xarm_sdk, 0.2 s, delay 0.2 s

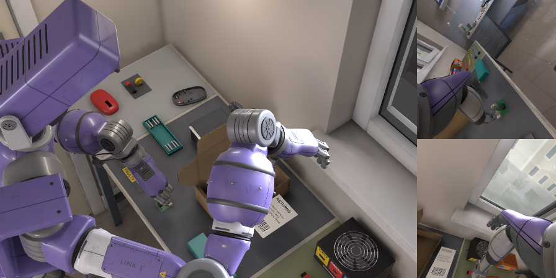R 560 -186 1159, 0 0 -100, 100 0 0, 96, tips 15 -12 123, 21 106 124, 4 106 125, -13 107 122. L 306 43 838, 30 8 -95, -25 97 0, 20, tips 15 -22 124, 15 -71 125, 6 -43 74, -10 -40 66. Base. Camera 183 -792 2200, 18 57 -80, 93 -35 -4
right.set_servo_cartesian([559.8, -185.6, 1158.9, 179.9, 0.1, 90.0])
right.set_gripper_position(850)
right.move_thumb(15.0, -12.0, 123.1)
right.move_index(21.1, 105.6, 124.2)
right.move_middle(4.0, 106.3, 125.3)
right.move_ring(-12.5, 106.7, 121.6)
left.set_servo_cartesian([306.2, 43.1, 838.5, -179.9, 17.9, -165.4])
left.set_gripper_position(181)
left.move_thumb(14.6, -21.9, 124.3)
left.move_index(15.2, -71.3, 125.2)
left.move_middle(6.5, -43.5, 73.9)
left.move_ring(-9.9, -40.1, 65.9)
base.move(0.0, 0.0, 0.0)

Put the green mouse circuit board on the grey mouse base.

right.set_servo_cartesian([559.8, -185.6, 1158.8, 179.9, 0.1, 90.0])
left.set_servo_cartesian([314.8, 45.9, 813.7, -179.9, 17.9, -165.4])
left.set_gripper_position(182)
left.move_thumb(14.7, -21.8, 124.3)
left.move_index(15.2, -71.5, 125.2)
left.move_middle(6.4, -42.8, 73.3)
left.move_ring(-9.8, -40.1, 66.0)
base.move(-0.2, 0.2, 0.0)
